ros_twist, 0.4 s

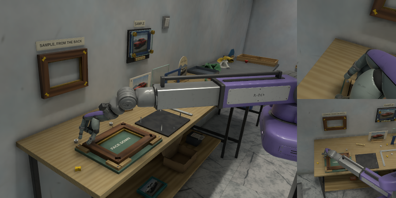R 790 418 75, 16 42 -89, 95 -32 1, 16, tips 15 23 122, 15 72 123, 6 37 87, -8 31 79, -18 33 70. Base. Camera 309 1113 578, 30 -88 -37, -94 -35 6

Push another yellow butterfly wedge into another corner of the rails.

twist: {linear: {x: -0.018, y: 0.059, z: -0.006}, angular: {x: 0.01, y: 0.03, z: 0.73}}
gripper: {position: 0.016}
thumb: {thumb_x: 0.000, thumb_y: 0.000, thumb_z: 0.000}
index: {index_x: 0.000, index_y: 0.000, index_z: 0.000}
middle: {middle_x: 0.000, middle_y: 0.000, middle_z: 0.000}
ring: {ring_x: 0.000, ring_y: 0.000, ring_z: 0.000}
little: {little_x: 0.000, little_y: 0.000, little_z: 0.000}
cmd_vel: {linear: {x: 0.000, y: 0.000}, angular: {z: 0.000}}
